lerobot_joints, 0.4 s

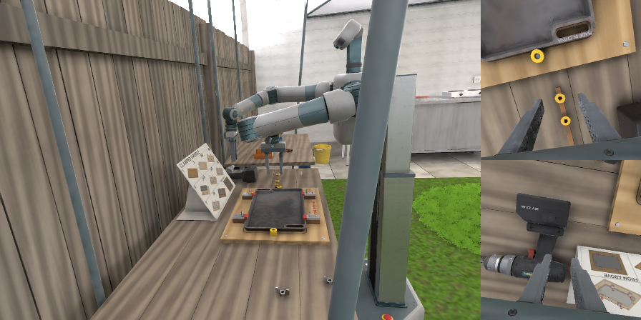R joints 91 33 -103 89 -89 77 -125, 665 -199 934, 0 0 -100, -1 100 0, 34. L joints 78 -1 -99 103 76 -85 12, 430 -131 870, 0 1 -100, 100 -8 0, 60. Torso joints 751. Base. Camera 299 1376 1372, 20 -94 -27, -98 -18 -8
{"right_j1.pos": 91.3, "right_j2.pos": 33.5, "right_j3.pos": -103.0, "right_j4.pos": 89.0, "right_j5.pos": -89.0, "right_j6.pos": 77.5, "right_j7.pos": -125.2, "right_grip.pos": 26, "left_j1.pos": 77.8, "left_j2.pos": -1.0, "left_j3.pos": -98.9, "left_j4.pos": 103.4, "left_j5.pos": 76.1, "left_j6.pos": -84.9, "left_j7.pos": 11.6, "left_grip.pos": 47, "t1.pos": 750.7, "forward.pos": 0.0, "left.pos": 0.0, "turn_left.pos": 0.0}

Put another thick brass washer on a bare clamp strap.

{"right_j1.pos": 91.3, "right_j2.pos": 33.4, "right_j3.pos": -103.1, "right_j4.pos": 89.0, "right_j5.pos": -89.0, "right_j6.pos": 77.5, "right_j7.pos": -125.2, "right_grip.pos": 26, "left_j1.pos": 74.9, "left_j2.pos": -3.1, "left_j3.pos": -100.5, "left_j4.pos": 100.4, "left_j5.pos": 72.8, "left_j6.pos": -83.4, "left_j7.pos": 15.1, "left_grip.pos": 47, "t1.pos": 750.8, "forward.pos": 0.0, "left.pos": -0.1, "turn_left.pos": 0.0}
